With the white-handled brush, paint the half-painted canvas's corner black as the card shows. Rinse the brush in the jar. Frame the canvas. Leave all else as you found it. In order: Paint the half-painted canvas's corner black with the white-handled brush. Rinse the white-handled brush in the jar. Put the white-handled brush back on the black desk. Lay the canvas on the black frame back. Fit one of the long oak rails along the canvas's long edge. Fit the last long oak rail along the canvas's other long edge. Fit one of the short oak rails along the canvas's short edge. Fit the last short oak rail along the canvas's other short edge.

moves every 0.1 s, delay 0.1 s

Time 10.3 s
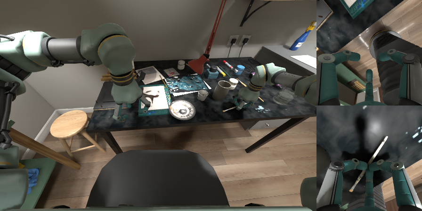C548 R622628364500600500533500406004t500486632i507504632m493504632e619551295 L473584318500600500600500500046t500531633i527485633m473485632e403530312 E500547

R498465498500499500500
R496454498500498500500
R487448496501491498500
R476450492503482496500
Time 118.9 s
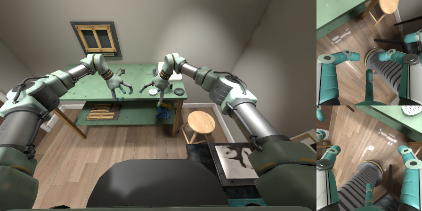C548 R491618380458591500591542500139t500423647i567539647m432539647e559563323 L448618380542591500591458500046t500531633i527484633m473485633e401561313 E500547

R558506471500500495500t500506500i490494500m510495500
R570507466500500495500i490494500m510495500
R574507463500500495500t500504500i490494500m510494500
R574508462500499495500t500505500i490494500m510494500
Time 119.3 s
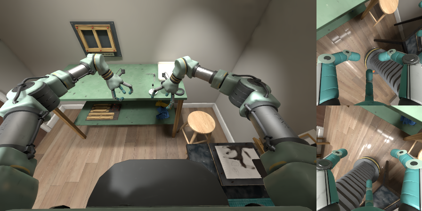C548 R508621372462593500593538500110t500435647i554531647m446532647e580564319 L448618380542591500591458500046t500531633i527484633m473485633e401561312 E500547

R574508462499499494500t500507500i490494500m510494500
R573507463499499494500t500508500i490494500m510494500
R573506464499500494500t500509500i490494500m510494500
R574504464500500494500t500509500i489494500m510494500
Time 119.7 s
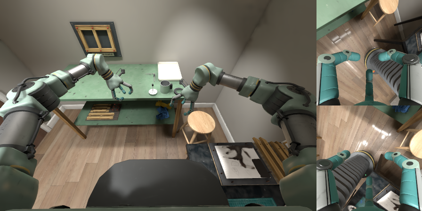C548 R535624359468595500595532500086t500443647i542524647m458524647e603563308 L448618380542591500591458500046t500531633i527484633m473485633e400561313 E500547

R574502463500500494500t500508500i489494500m511494500
R574500463499499494500t500511500i490494500m511494500
R573499463499499494500t500512500i495497500m505497500
R573498464499499494500t500512500i496498500m505497500
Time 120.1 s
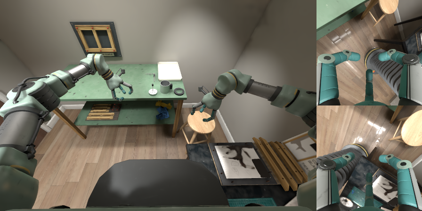C548 R561626346475597500597525501059t500455647i529517647m470517647e622560292 L448618380542591500591458500046t500531633i527484633m473485633e400561313 E500547

R573499464500500494500t500506499m502499499
R573501464500500494500t500509497i486492495m514492495
R573504463500500494500t500505500i499500500m501499500
R572508463500500494500m498501501
